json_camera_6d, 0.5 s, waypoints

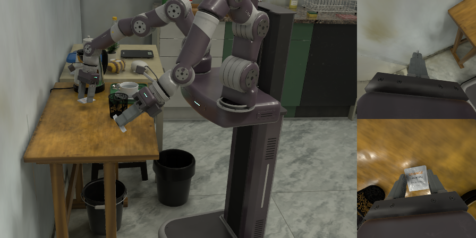R -421 -95 1887, -20 95 24, -74 -30 60, 55. L -165 6 1214, -80 59 10, 24 17 95, 0. Base. Camera 1512, 4 -91 -41
{"right": {"position": [-0.421, -0.095, 1.887], "rotation": [-0.644, 0.057, -0.763, -0.739, -0.304, 0.601], "gripper": 0.055}, "left": {"position": [-0.165, 0.006, 1.214], "rotation": [-0.548, -0.788, 0.282, 0.244, 0.172, 0.954], "gripper": 0.000}, "base": [0.000, 0.000, 0.000]}

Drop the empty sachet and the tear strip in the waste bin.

{"right": {"position": [-0.396, -0.203, 1.838], "rotation": [-0.647, 0.055, -0.761, -0.739, -0.295, 0.606], "gripper": 0.054}, "left": {"position": [-0.165, -0.007, 1.209], "rotation": [-0.546, -0.789, 0.283, 0.247, 0.172, 0.954], "gripper": 0.000}, "base": [0.000, 0.000, 0.000]}
